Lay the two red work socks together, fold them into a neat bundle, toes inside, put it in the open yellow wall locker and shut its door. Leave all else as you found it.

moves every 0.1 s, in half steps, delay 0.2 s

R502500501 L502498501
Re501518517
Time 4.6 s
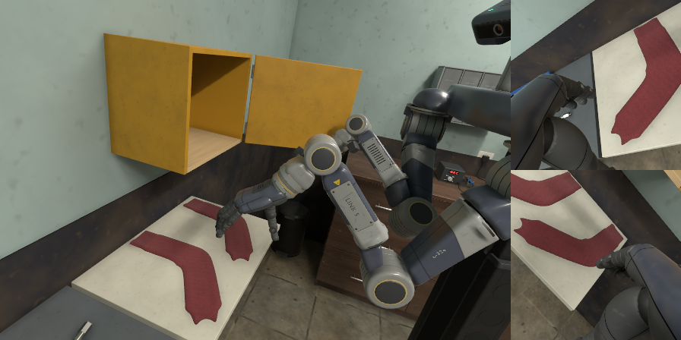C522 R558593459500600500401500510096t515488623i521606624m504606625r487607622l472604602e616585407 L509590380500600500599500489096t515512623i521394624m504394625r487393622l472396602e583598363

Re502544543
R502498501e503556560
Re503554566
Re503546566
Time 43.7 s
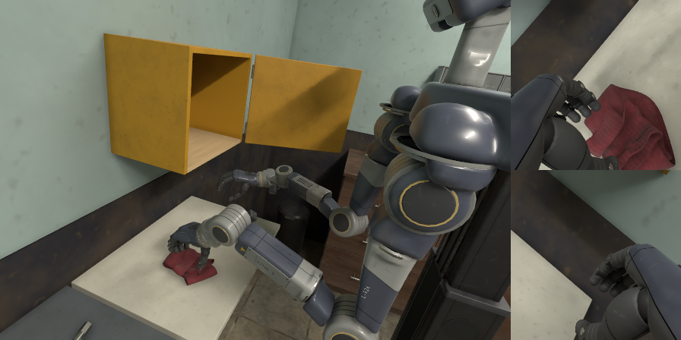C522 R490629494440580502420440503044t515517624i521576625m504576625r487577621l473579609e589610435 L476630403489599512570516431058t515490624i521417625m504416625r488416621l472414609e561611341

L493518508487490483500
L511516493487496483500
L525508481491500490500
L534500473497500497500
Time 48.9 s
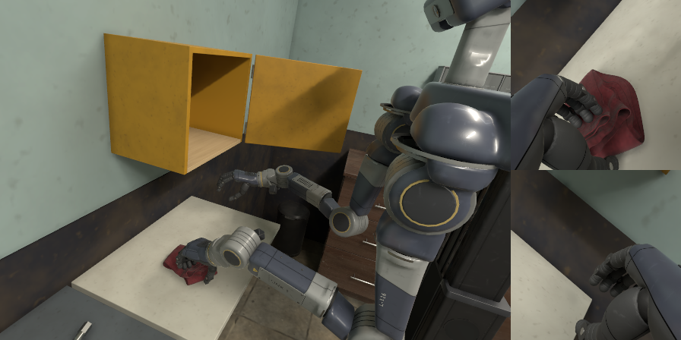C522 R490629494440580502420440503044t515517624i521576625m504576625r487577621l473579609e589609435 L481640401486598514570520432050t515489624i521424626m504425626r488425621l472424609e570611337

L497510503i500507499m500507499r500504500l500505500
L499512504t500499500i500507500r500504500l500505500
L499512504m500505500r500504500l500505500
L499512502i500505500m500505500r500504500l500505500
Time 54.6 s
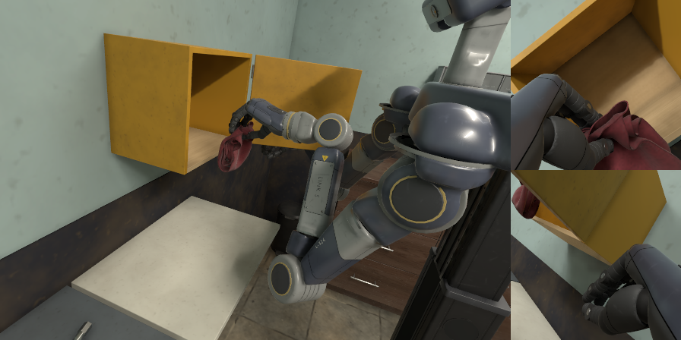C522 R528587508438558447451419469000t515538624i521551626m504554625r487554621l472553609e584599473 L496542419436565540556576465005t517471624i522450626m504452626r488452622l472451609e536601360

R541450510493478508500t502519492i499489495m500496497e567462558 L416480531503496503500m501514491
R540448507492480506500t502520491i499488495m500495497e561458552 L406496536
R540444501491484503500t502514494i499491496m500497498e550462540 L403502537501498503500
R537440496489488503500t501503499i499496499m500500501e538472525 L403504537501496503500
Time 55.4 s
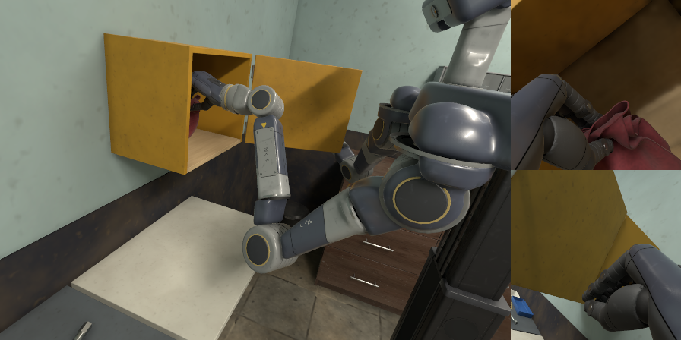C522 R546562510450545426464411471000t514542624i521551626m504550625r487551621l472552609e609586493 L458535436430562536555578471005t517471624i522450626m504452626r488452622l472451609e521589367

R530432479485496495500t501503499e513498500 L452522518499498497500
R530432480485498495500 L484534505497498495500
R530430480485498495500i500501500 L511542493497500491500
R530430479484498492500 L528544486496500488500
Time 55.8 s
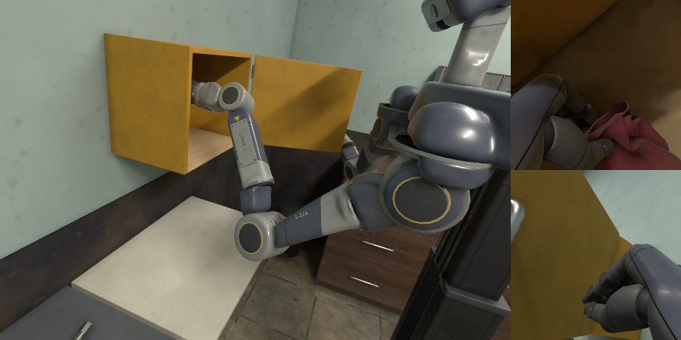C522 R552547506454538420460410481000t514540624i521549625m504550625r487551621l472552609e612586492 L444538442431564535557577471005t517471624i522450626m504452626r488452622l472451609e517584369

R528432478484498492500t501503498 L533544484494500487500
R528434480483498494500i501501500e515492505 L532542486492500487500
R527434482485498495500e519490506 L530538487492500485500
R527438482485498495500e515490507 L527536488492500485500
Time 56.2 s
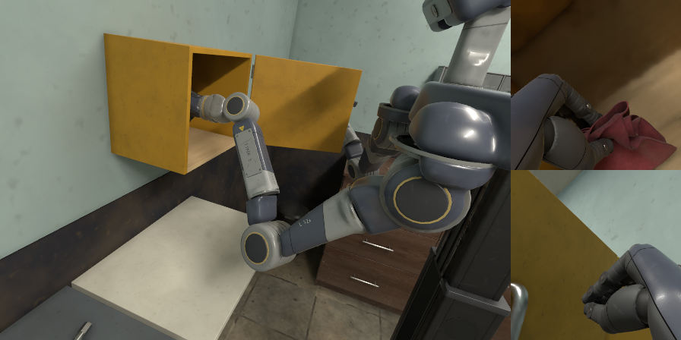C522 R558532502456530415455411491000t514540624i521549625m504550625r487551621l472552609e615585492 L449548439437571532564570468005t517471624i522450626m504452626r488452622l472451609e520588367

R525444483487498496500 L525532487494500487500
R520452484489498496500 L523528489494500487500
R515462486491498497500e497496503 L518520491495500490500
R512474489 L511512493497500495500
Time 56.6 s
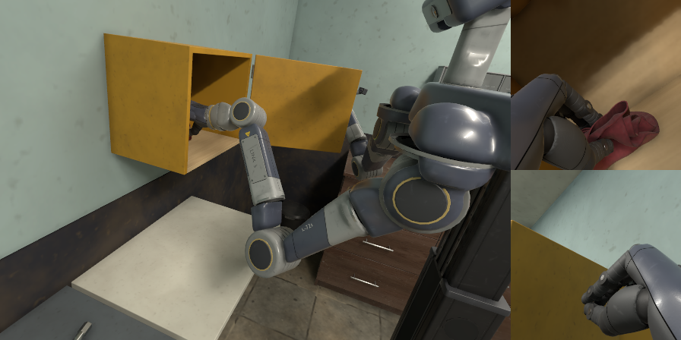C522 R564518498459523412452412500000t514540623i522548625m504550625r487551621l472552609e618583494 L455557437445579528570561464005t517471624i522450625m504452626r488452622l472451609e523591366

R506486494496500499500 L504506495499500497500
hold
R501500496500500500500
hold
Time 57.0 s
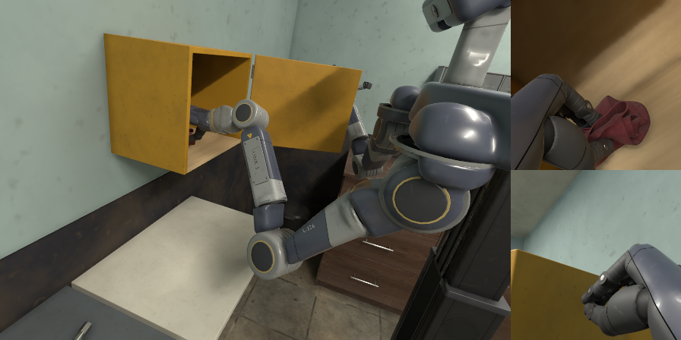C522 R566513497460519411450413504000t514540623i522548625m504550625r487551621l472552609e618582494 L457559436448582526573558463005t517471624i522450625m504452626r488452622l472451609e524592366

hold
Ri500502500
R499498496
R500496494 L502498494
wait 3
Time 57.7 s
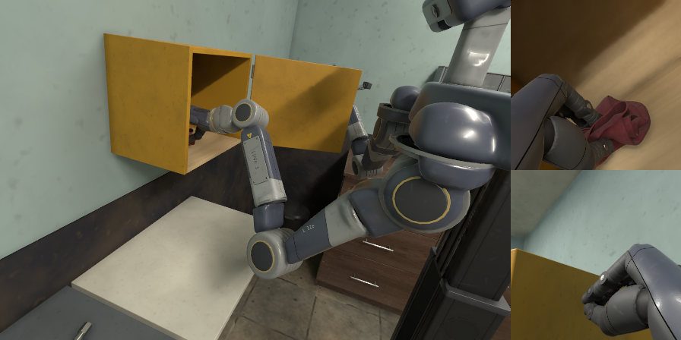C522 R565514497460520411450413503000t514540623i522548625m504550625r487551621l472552609e618583494 L457559436448582526573558463005t517471624i522450625m504452626r488452622l472451609e524592366

L503500497497500495500t504458480i496526486m501513492
L504498495495500490500t502467486i498516492m500505495r499494501l499494501
L504498495495500490500t499489497i499494499m500489499r499482502l498485501
L506500496495500490500t498506501i500480500m500481500r499479501l500478500
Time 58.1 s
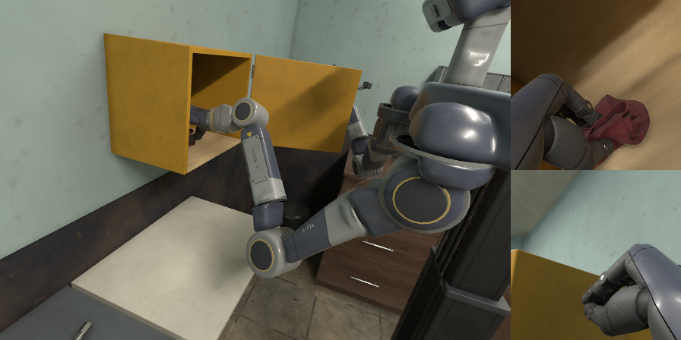C522 R566513497460520411450413503000t514540623i522548625m504550625r487551621l472552609e618583494 L457559436450583525573556462005t517471624i522450625m504452626r488452622l472451609e523591366

L504498495495500490500t498510501i501480500m501483499r501486499l501484500
L504496495495500490500t498513501i501481498m501482499r501492498l501491499
L506498496495500490500t499507500i500492499m500491500r501494499l501494499
L506498496497500491500t500501500i500499500m500496501
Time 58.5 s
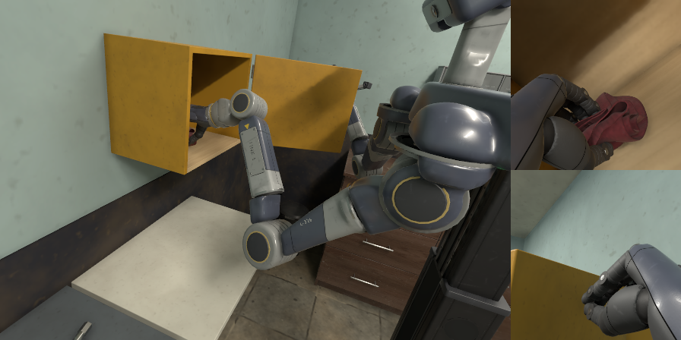C522 R565513497460520411450413503000t514540623i522548625m504550625r487551621l472552609e618583494 L458559435457588521578548460029t515476624i521431626m504433625r487432622l472430610e521588368

Rt500503499 L503500497497500491500
L503498497495500490500
L504498495495500490500m500501500
Rt501503499 L506498494495500490500t500499500
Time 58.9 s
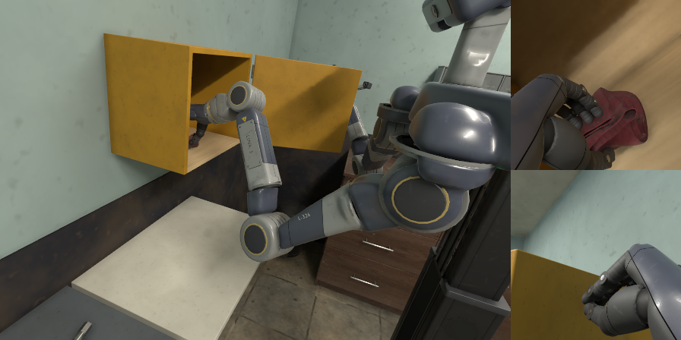C522 R566513497460520411450413503000t514540623i522548625m504550625r487551621l472552609e618583494 L459560435463591519581541459038t515480624i521427625m504427625r488427622l472425609e519585370

L511500493
L516498491499498497500
L524496485499500497500
L530496480499500497500
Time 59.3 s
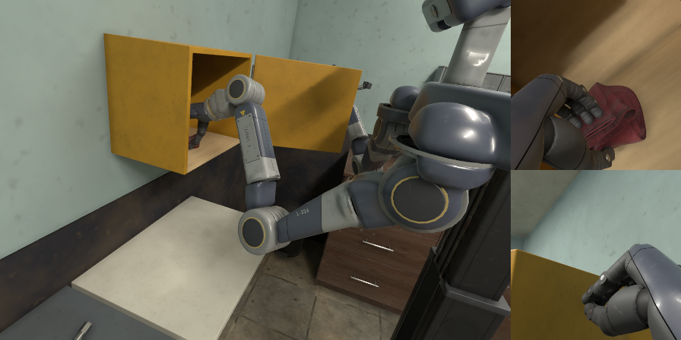C522 R565513497460520411450413503000t513540623i522548625m504550625r487551621l472552609e618583494 L461560434470594515584534457036t515479624i521427625m504427626r488427622l472425609e518583372

L532492481500500500500
L531484483503500505500
L529470482508500515500
L529458482513500523500
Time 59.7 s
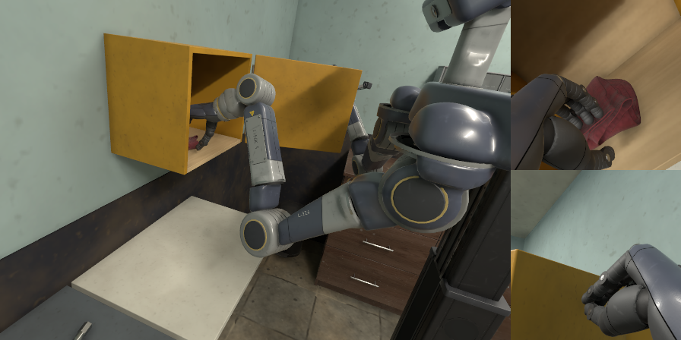C522 R566513497460520411450413503000t513540623i522548625m504550625r487551621l472552609e618583494 L467558431470594515584534457036t515479624i521427625m504427626r488427622l472425609e519584372

L539458477514500528500
L549464472514500528500
L546474475511500523500
L534484480508500515500
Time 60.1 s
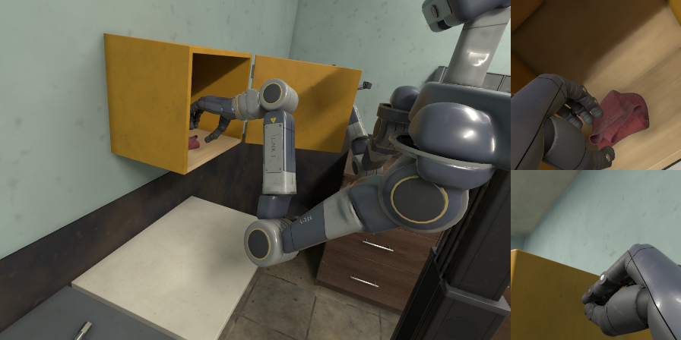C522 R565513497460520411450413503000t513540623i522548625m504550625r487551621l472552609e618583494 L474550427453585523576552461036t515479624i521427625m504427626r488427622l472425609e522588370

L516492489504500508500
hold
L501500498
hold
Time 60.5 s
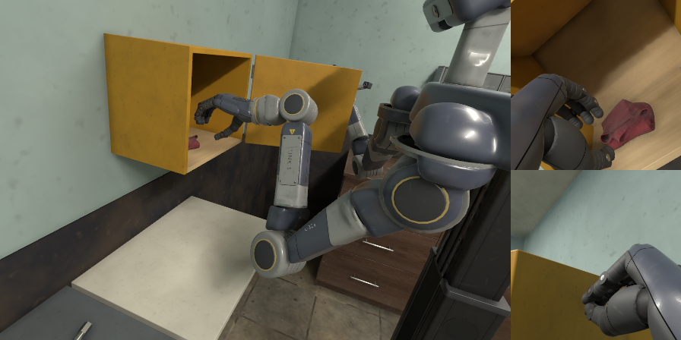C522 R566513497460520411450413503000t513540623i522548625m504550625r487551621l472552609e618583494 L480546424445579528570562464036t515479624i521427625m504427626r488427622l472425609e526593367

L504498495
L513496487503502503500
L520498477504504508500
L531500458505506510500
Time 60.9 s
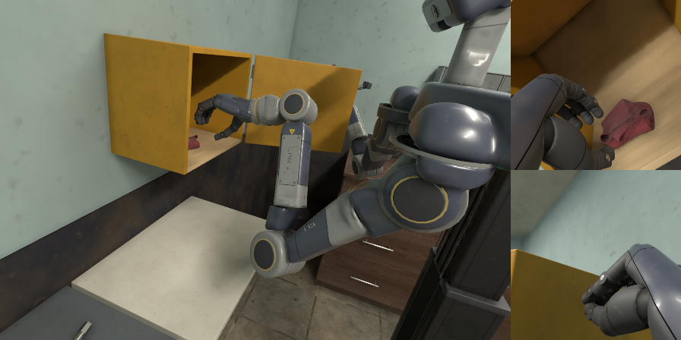C522 R565513497460520411450413503000t513540623i522548625m504550625r487551621l472552609e618583494 L480546424445579528570562464036t515479624i521427625m504427626r488427622l472425609e526593367

R502498494 L537504441508508513500
R503498486 L524516430508508513500
R503500473 L505530423505508510500
R501500458 L489540418504510506500
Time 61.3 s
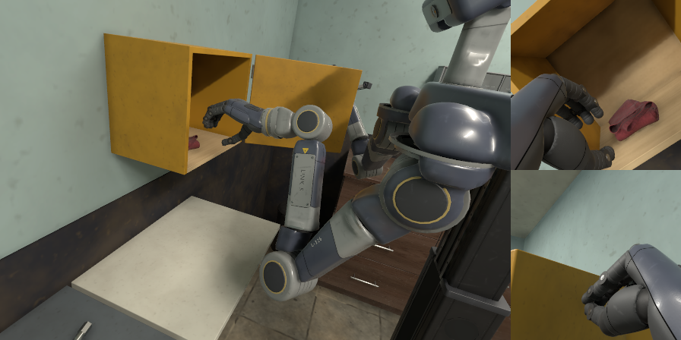C522 R566513496460520411450413503000t513540623i522548625m504550625r487551621l472552609e618583494 L487547415440572535562569464036t515479624i521427625m504428626r488427622l472425609e531599360

R499498447499502502500 L479544419503510503500
R493498434500506506500 L472548421501510503500
R486500423501510509500t501504499e500536462 L469550422503510505500
R480500422501510509500 L465554429503508503500
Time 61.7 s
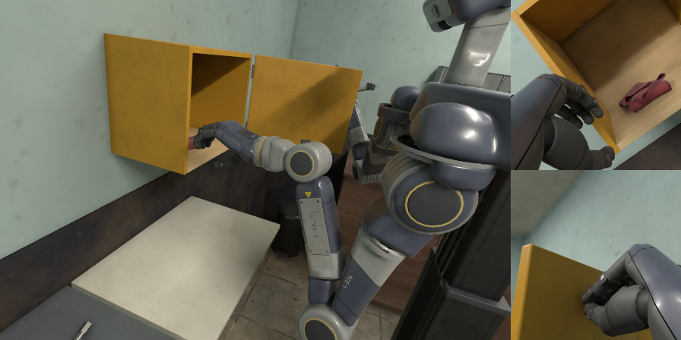C522 R565513487458519411451413504000t513539623i521548625m504550625r487551621l472552609e618587491 L483556398440568541557573461036t515479624i521427625m504428626r488427622l472425609e550609343

R475500424499510510500 L461558434503508503500
R465500427501512511500 L457562439501510503500
R461500428501514511500 L456562441501508503500
R455500432501514511500e486524466 L460558444501508503500
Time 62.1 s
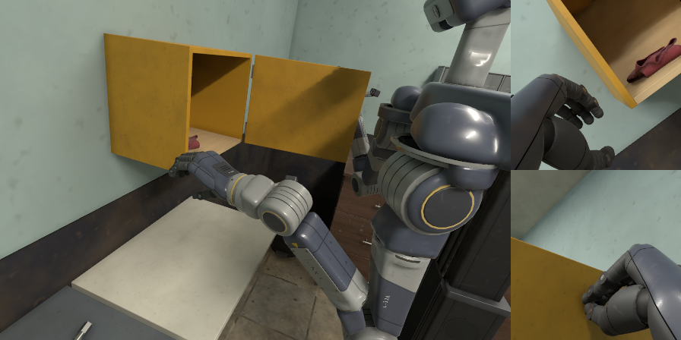C522 R560514471450516415458409508000t513540623i522548625m504550625r487551621l472552609e617595482 L475569382441566546552575459036t515479624i521427625m504428626r488427622l472425609e568611338

R452500435503514511500t501503499e487520470 L464550450501508503500
R448500440503514511500 L474536464501506503500
R442500447503514511500 L486522478502504501500
R441500451503516511500 L495510490
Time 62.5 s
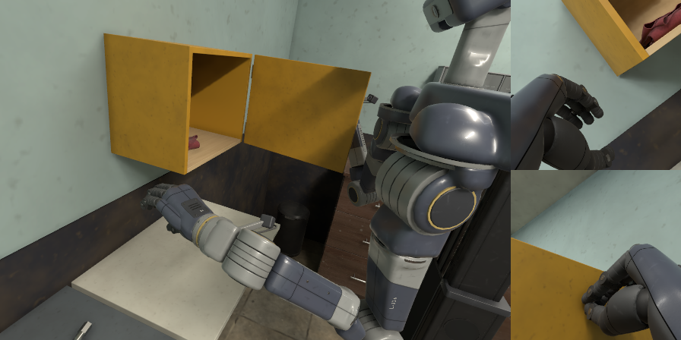C522 R548514456440512421467406510000t513540623i522548625m504550625r487551621l472552609e613601474 L466581371442565550548576457036t515479624i521427625m504428626r488427622l472425609e569611339

R441500451503518511500
R441500449504520514500
R441500449504522514500e480508483 L503498499
R438500452506522513500e482504492
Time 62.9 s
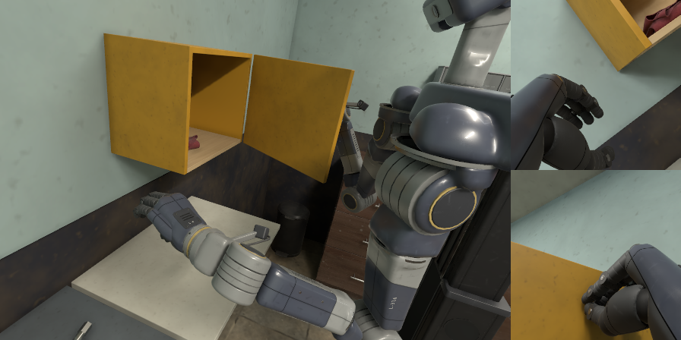C522 R536514447431509428475404512000t513540623i522548625m504550625r487551621l472552609e607604469 L464583369443564551548577457036t515479624i521427625m504428626r488427622l472425609e568611339

R437500456506522513500e473500497
R432502463506524513500e470498502
R430502470506524513500
R429500478507524511500
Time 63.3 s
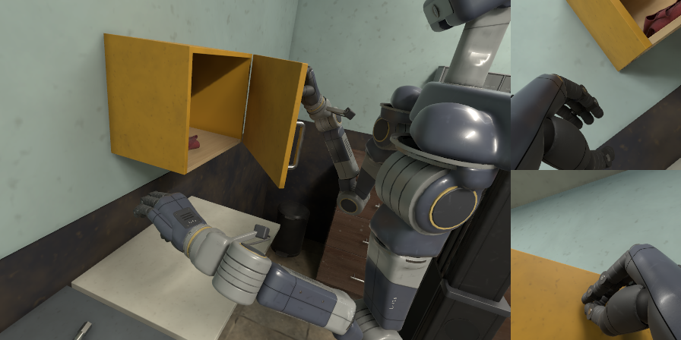C522 R519513436418503442489401510000t513540623i522548625m504550625r487550621l472552609e602605467 L465583369443564551548577457036t515479624i521427625m504428626r488427622l472425609e568611339

R431500485509524511500
R440500490507522511500
R449500495506520508500
R458500501504518506500
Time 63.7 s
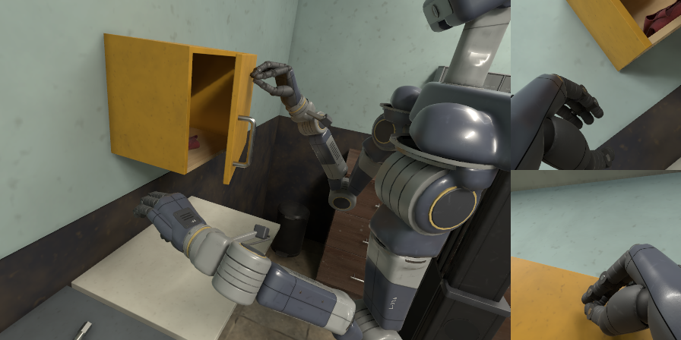C522 R503514432409498458499400505000t513540623i522549625m504550625r487550621l472552609e593603469 L464583369443564551548577457036t515479624i521427625m504428626r488427622l472425609e568611339

R466500501503516503500
R476500502503512503500
R484500503501510503500i500501500
R493498502502506501500
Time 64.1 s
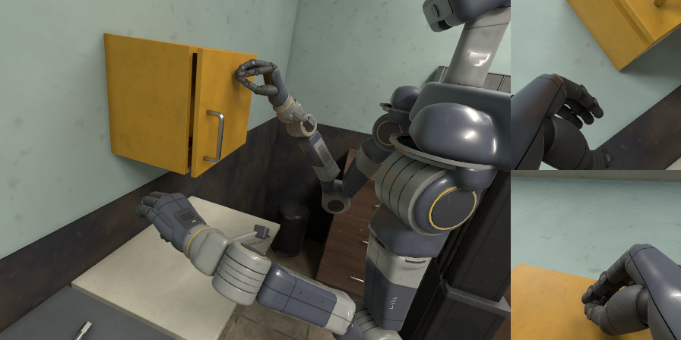C522 R493514433405496469503400502000t513540623i522549625m504550625r487551621l472552609e585604463 L464583369443564551548577457036t515479624i521427625m504428626r488427622l472425609e568611339

hold
hold
hold
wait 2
L501500503
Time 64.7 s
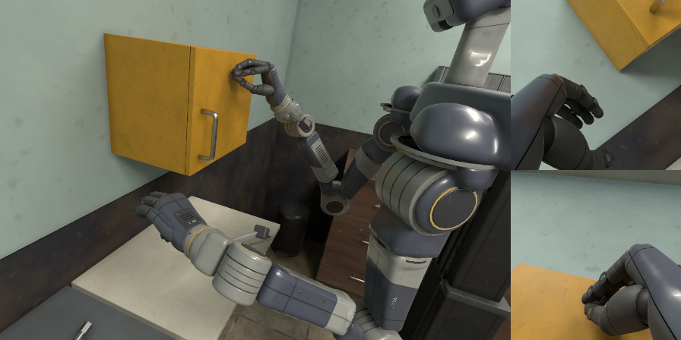C522 R492513433404496473504400501000t513540623i521548625m504550625r488550621l472552609e583604461 L465583369443564551548577457036t515479624i521427625m504428626r488427622l472425609e568611339

hold
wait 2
R507500498t501501500i501506502m500502500r500503501l500503500
R517500493t501492501i501514503m500511501r499509501l499509501
R535500489t501481501i501522502m500520501r500518501l499517501
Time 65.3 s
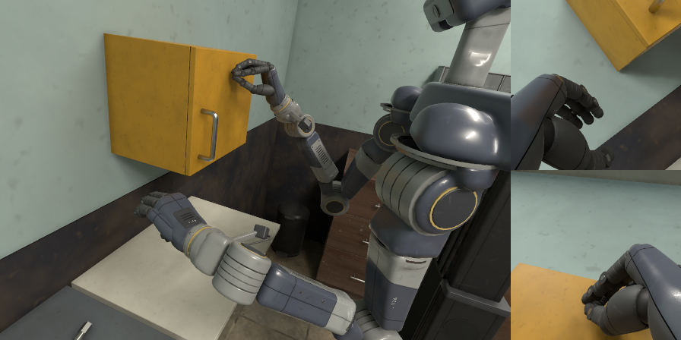C522 R492514433404496473504400501000t513540623i521548625m504550625r487551621l472552609e583604461 L464583369443564551548577457036t515479624i521427625m504428626r488427622l472425609e568611339

R553506488500502500500t500479501i500522501m500516500r500521500l500517500
R563520496500506500500t500485500i499517499m500514500
R563532506500510500500i499508498l501509499
R556536517500512500500t501498500m500505500
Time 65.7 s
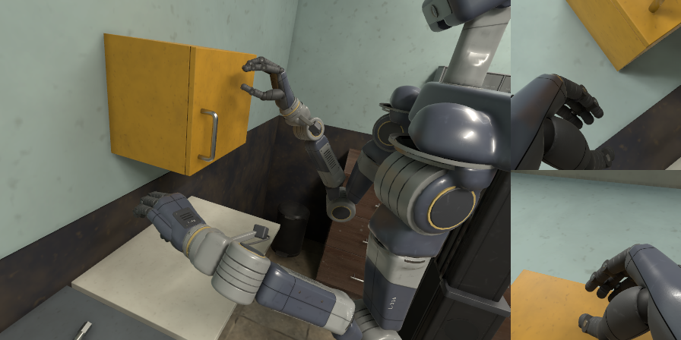C522 R498515431404496473504400501028t514525624i522567628m504567626r487567622l471568610e588607456 L464583370443564551548577457036t515479624i521427625m504428626r488427622l472425609e568611339

R545536522500512500500
R537532521500510500500t500501500
R532522513501508503500t500501500i500499500e538496393
R523514508e524492430
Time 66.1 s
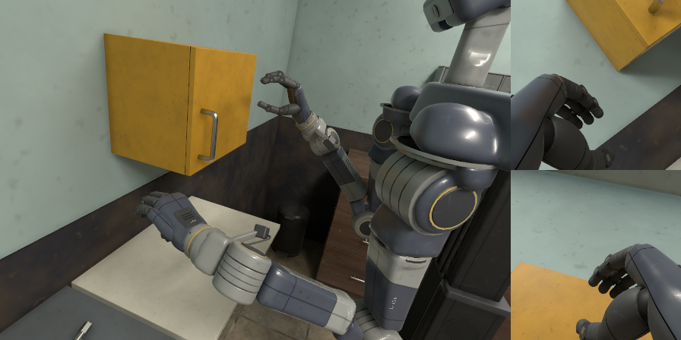C522 R511523436402496483504400501042t515518624i521575626m504574626r487575622l472576609e607611442 L465583370443564551548577457036t515479624i521427625m504428626r488427622l472425609e568611339

R511508504501502498500e510496472
hold
R501500503500500500500
R502500501
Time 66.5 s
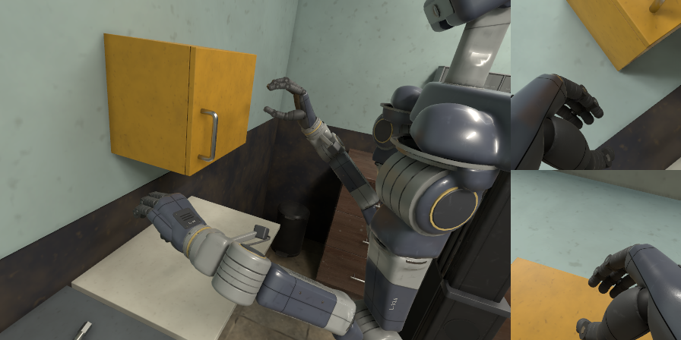C522 R515526437401496486504400501041t515519624i521574626m504574626r487575622l472576609e612610425 L464583369443564551548577457036t515479624i521427625m504428626r488427622l472425609e568611339

hold
hold
hold
hold
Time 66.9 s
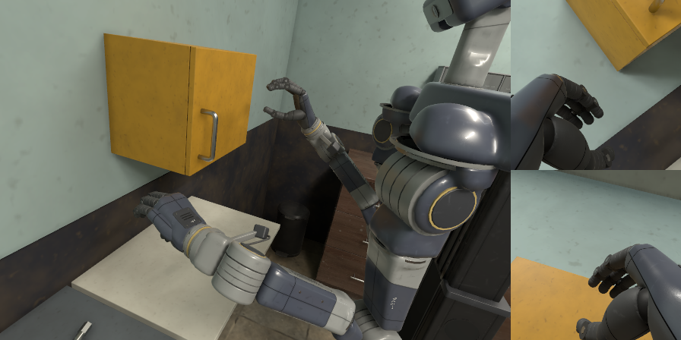C522 R515526437401496486504400501041t515519624i521574626m504574626r487575622l472576609e612610426 L464583369443564551548577457036t515479624i521427625m504428626r488427622l472425609e568611339

R503500503
hold
hold
hold
hold
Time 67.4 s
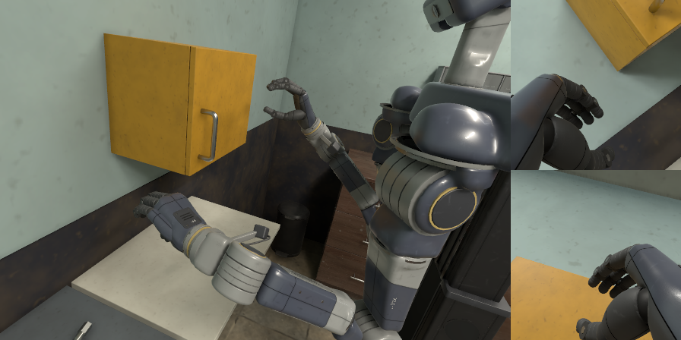C522 R515526438401496486504400501041t515519624i521574626m504574626r487575622l472576609e612610425 L464583369443564551548577457036t515479624i521427625m504428626r488427622l472425609e568611339

L502498501
hold
hold
hold
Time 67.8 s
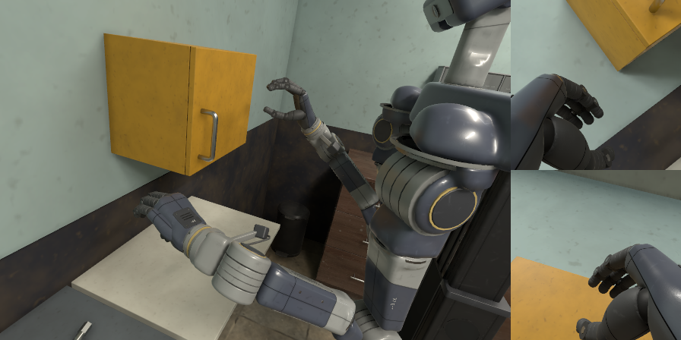C522 R515526438401496486504400501041t515519624i521574626m504574626r487575622l472576609e612610425 L464583370443564551548577457036t515479624i521427625m504428626r488427622l472425609e568611339

hold
hold
hold
hold
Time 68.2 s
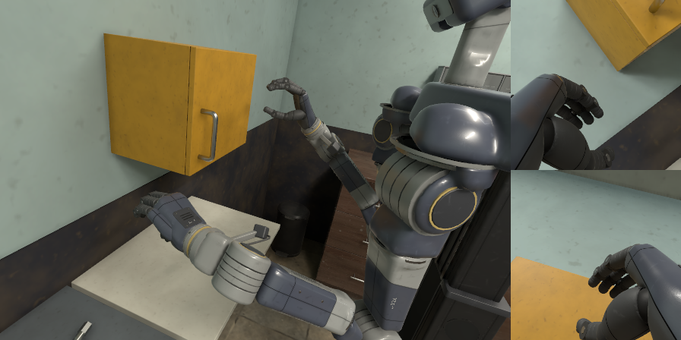C522 R515526438401496486504400501041t515519624i521574626m504574626r487575622l472576609e612610425 L464583370443564551548577457036t515479624i521427625m504428626r488427622l472425609e568611339

done
